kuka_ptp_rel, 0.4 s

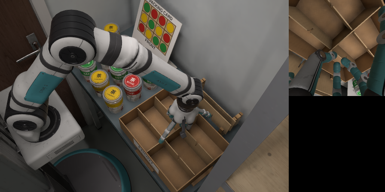R joints 32 31 107 5 45 -118, 500 -250 187, 0 8 -100, 14 99 8, 17, tips 0 -13 147, 110 -36 130, 11 15 147, -11 15 147, -111 -36 129. Torso joints 799. Base. Camera 121 -552 1155, 30 43 -85, 80 -60 -2

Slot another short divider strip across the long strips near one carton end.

PTP_REL {A1 -3.13, A2 3.23, A3 -8.81, A4 -1.18, A5 4.64, A6 20.56}
GRIP(16.0)
